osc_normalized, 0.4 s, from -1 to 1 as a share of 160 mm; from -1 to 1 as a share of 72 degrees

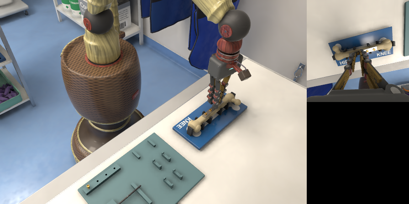R 634 -156 80, 0 0 -100, -49 -87 0, 14. Base. Camera 757 -825 730, -34 61 -72, 88 48 0

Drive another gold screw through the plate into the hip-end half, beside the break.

[0.002, -0.005, 0.001, 0.000, 0.000, 0.000, 1.00, 0.000, 0.000, 0.000]
